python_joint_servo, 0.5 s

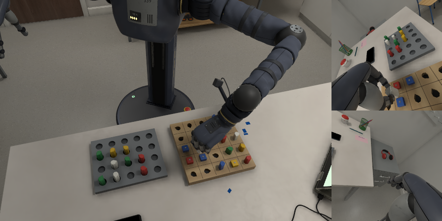R joints 89 67 -54 120 78 -98 47, 475 -294 1062, 0 0 -100, 100 0 0, 96, tips 15 -12 123, 21 106 124, 4 106 125, -13 107 122, -28 104 102. L joints 71 75 -74 99 101 -54 -28, 525 341 847, 0 -1 -100, -69 73 -1, 5, tips 15 -31 124, 16 -58 126, 6 -45 63, -10 -42 56, -22 -42 51. Torso joints 584. Camera 944 346 1526, -60 -18 -78, -30 96 1
right.servo_j([1.556, 1.169, -0.937, 2.087, 1.367, -1.702, 0.826])
right.gripper.move(0.096)
right.move_thumb(0.015, -0.012, 0.123)
right.move_index(0.021, 0.106, 0.124)
right.move_middle(0.004, 0.106, 0.125)
right.move_ring(-0.013, 0.107, 0.122)
right.move_little(-0.028, 0.104, 0.102)
left.servo_j([1.235, 1.301, -1.297, 1.735, 1.767, -0.939, -0.489])
left.gripper.move(0.005)
left.move_thumb(0.015, -0.031, 0.124)
left.move_index(0.016, -0.058, 0.126)
left.move_middle(0.006, -0.045, 0.063)
left.move_ring(-0.010, -0.042, 0.056)
left.move_little(-0.022, -0.042, 0.051)
torso.move(0.584)

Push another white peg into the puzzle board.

left.servo_j([1.133, 1.436, -1.309, 1.735, 1.819, -0.831, -0.558])
left.gripper.move(0.000)
left.move_thumb(0.016, -0.046, 0.120)
left.move_index(0.018, -0.044, 0.120)
left.move_ring(-0.011, -0.043, 0.056)
